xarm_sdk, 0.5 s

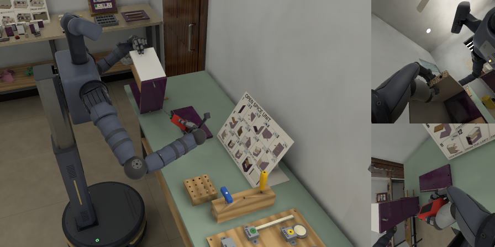R 459 -238 1041, -34 94 -7, 69 19 -70, 35, tips 15 20 124, 27 70 125, 5 71 125, -11 72 122, -28 67 109. L 395 229 1209, -3 -93 -37, 2 37 -93, 9, tips 15 -33 124, 23 -57 125, 5 -57 125, -10 -43 56, -22 -42 51. Base. Camera -46 -1446 2086, 31 72 -63, 92 -39 1
right.set_servo_cartesian([459.1, -237.5, 1040.8, -96.0, -45.4, 24.1])
right.set_gripper_position(311)
right.move_thumb(14.8, 20.3, 124.3)
right.move_index(26.9, 69.5, 125.3)
right.move_middle(5.4, 71.3, 125.2)
right.move_ring(-11.4, 72.0, 121.9)
right.move_little(-27.9, 67.5, 109.4)
left.set_servo_cartesian([394.9, 229.3, 1209.5, -112.0, 0.4, 177.7])
left.set_gripper_position(81)
left.move_thumb(14.9, -33.0, 123.9)
left.move_index(23.4, -57.2, 125.3)
left.move_middle(5.5, -57.1, 125.2)
left.move_ring(-10.5, -43.0, 55.7)
left.move_little(-22.0, -41.8, 50.7)
base.move(0.0, 0.0, 0.0)

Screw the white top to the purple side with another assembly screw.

right.set_servo_cartesian([430.8, -231.2, 1032.9, -76.5, -44.9, 2.2])
right.set_gripper_position(83)
right.move_thumb(20.9, 70.0, 100.6)
right.move_index(19.9, 40.7, 114.3)
right.move_middle(5.1, 51.0, 117.2)
right.move_ring(-10.6, 61.6, 118.4)
right.move_little(-27.8, 67.3, 109.4)
left.set_servo_cartesian([394.6, 228.9, 1209.6, -112.0, 0.4, 177.7])
left.set_gripper_position(0)
left.move_thumb(22.1, -79.9, 95.9)
left.move_index(18.0, -29.1, 110.2)
left.move_middle(4.9, -36.0, 113.2)
left.move_ring(-10.7, -43.3, 55.6)
left.move_little(-21.5, -41.8, 50.6)
